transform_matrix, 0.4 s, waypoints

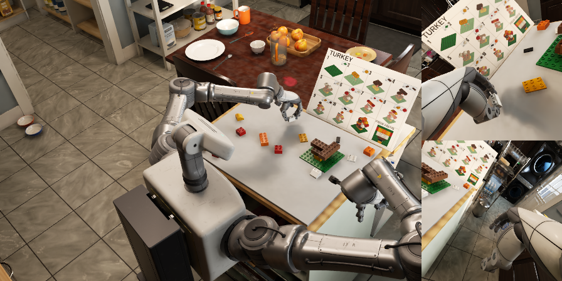R 503 -259 156, 0 0 -100, 100 0 0, 74, tips 11 6 134, 25 96 135, 7 96 135, -11 43 71. L 734 322 58, -1 1 -100, -97 24 1, 26, tips 15 -29 134, 25 -71 135, 7 -71 135, -11 -46 60. Base. Camera -313 -732 1291, 38 64 -67, 80 -59 -11
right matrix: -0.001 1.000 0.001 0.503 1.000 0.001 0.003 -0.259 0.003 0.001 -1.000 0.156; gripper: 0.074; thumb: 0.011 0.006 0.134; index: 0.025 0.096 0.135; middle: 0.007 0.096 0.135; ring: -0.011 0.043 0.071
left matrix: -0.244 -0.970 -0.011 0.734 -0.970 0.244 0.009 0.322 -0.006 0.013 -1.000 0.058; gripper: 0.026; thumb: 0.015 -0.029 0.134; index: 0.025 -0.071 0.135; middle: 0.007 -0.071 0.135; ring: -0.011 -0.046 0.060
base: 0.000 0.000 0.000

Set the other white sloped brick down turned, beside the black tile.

right matrix: -0.003 1.000 0.001 0.504 1.000 0.003 0.004 -0.259 0.004 0.001 -1.000 0.156; gripper: 0.075; thumb: 0.012 0.005 0.134; index: 0.026 0.096 0.135; ring: -0.011 0.044 0.071
left matrix: -0.740 -0.673 -0.013 0.751 -0.673 0.740 0.004 0.249 0.007 0.012 -1.000 0.058; gripper: 0.011; thumb: 0.018 -0.058 0.123; index: 0.024 -0.057 0.131; middle: 0.006 -0.058 0.129
